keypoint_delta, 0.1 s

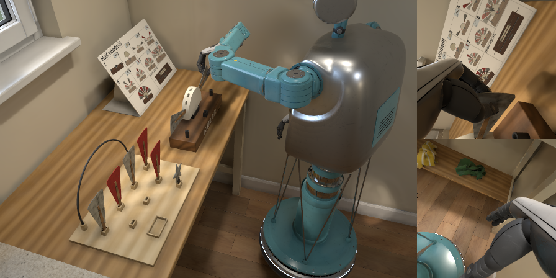R 362 1043 1229, 13 91 -38, -85 30 44, 96, tips 15 -12 123, 21 106 124, 4 106 125. L -25 775 1360, -24 91 -33, 94 14 -31, 3, tips 15 -37 124, 20 -54 126, 5 -56 125. Base. Camera 1736, -1 65 76, 100 2 0

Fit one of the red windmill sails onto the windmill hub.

R500500500 L501497502516503494482498506t500509500i500489500m500490500 B500500500
